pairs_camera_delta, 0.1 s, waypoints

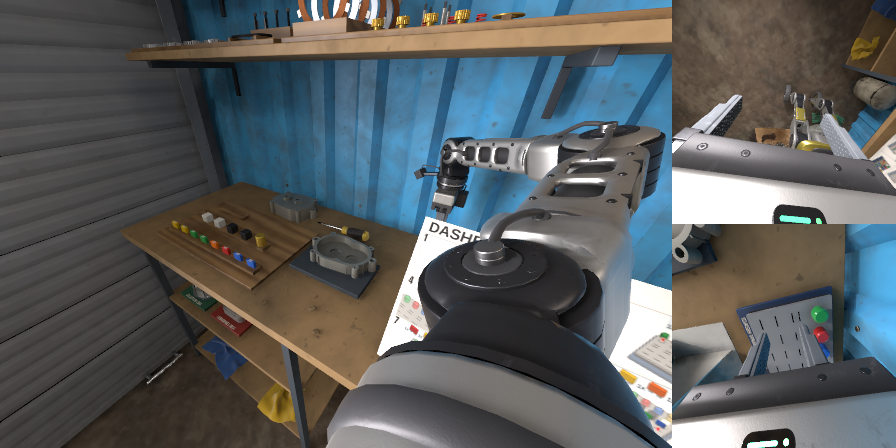R 286 8 685, 1 85 53, 55 -45 71, 42. L -413 228 -76, 0 85 53, 53 -45 72, 110. Base. Head -58 32. Camera 508, 0 -85 -53

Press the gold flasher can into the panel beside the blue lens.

R: position x=-31 y=-2 z=+1 rotation rx=-0.3 ry=-0.2 rz=+0.3 | L: position x=+0 y=+0 z=+0 rotation rx=+0.0 ry=+0.0 rz=+0.0 | base forward=+0 left=+0 turn_left=+0.0 | head pan=+0.1 tilt=+0.0
